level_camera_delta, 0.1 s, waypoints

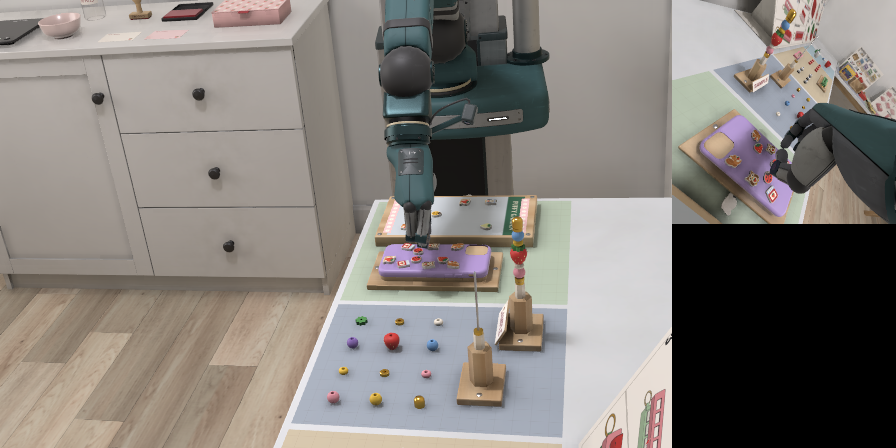R 41 673 1202, 1 100 4, -15 4 -99, 0, tips 18 36 105, 19 56 107, 7 43 68. Camera 733, -6 46 88, 99 12 0

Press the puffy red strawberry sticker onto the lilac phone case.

R499491567514503498509t500493501i499508501m500499504
